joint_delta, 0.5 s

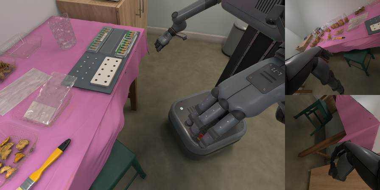R joints -53 27 15 99 111 -24 -114, 181 -487 517, 29 -29 -91, 90 40 16, 0, tips 17 35 107, 25 54 109, 6 44 67, -13 41 60. L joints 10 19 3 144 19 -115 17, 449 274 935, 0 0 -100, -100 0 0, 96, tips 17 13 122, 29 -106 123, 6 -107 125, -18 -107 121. Torso joints 556. Camera 652 367 1206, -24 -58 -78, -93 37 1

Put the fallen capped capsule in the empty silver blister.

R439612554566525362520501t501502498i500496497m500500500r500500500
